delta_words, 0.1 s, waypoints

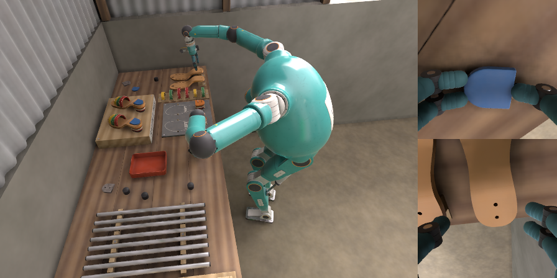R -125 857 1586, 16 99 0, -1 0 100, 81, tips 0 -50 145, 12 48 147, -12 48 147. L -76 951 857, 2 100 0, 72 -2 69, 41, tips 0 32 130, 12 -26 130, -12 -27 130. Base. Camera 956, -3 71 71, 100 4 0

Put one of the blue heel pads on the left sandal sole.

R left 2 down 5 away 11 ccw 3 open 1t500500500i500501500m500501500 L up 17 near 1 close 15t500492497i500507499m500507499 B500500500
